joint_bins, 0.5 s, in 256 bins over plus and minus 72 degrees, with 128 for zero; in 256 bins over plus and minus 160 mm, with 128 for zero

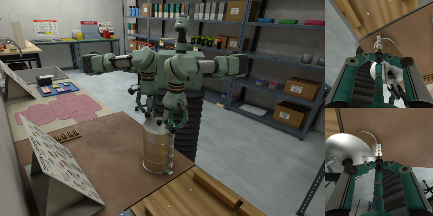R joints 100 35 -80 114 -120 125 18, 426 -137 1103, 0 0 -100, -94 -33 0, 19, tips 0 -17 147, 15 9 147, -15 8 146. L joints 107 6 -96 71 -109 111 -13, 543 -15 1103, 0 0 -100, 76 -65 0, 20, tips 0 18 147, 15 -8 147, -15 -9 147. Torso joints 399. Base. Camera 1208 -12 1499, -90 -7 -43, -9 100 4

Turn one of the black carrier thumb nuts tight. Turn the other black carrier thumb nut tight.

119 126 139 128 115 142 210 34 128 128 128 128 128 128 128 128 128 131 127 121 128 137 121 41 35 128 128 128 128 128 128 128 128 128 128 128 128 128
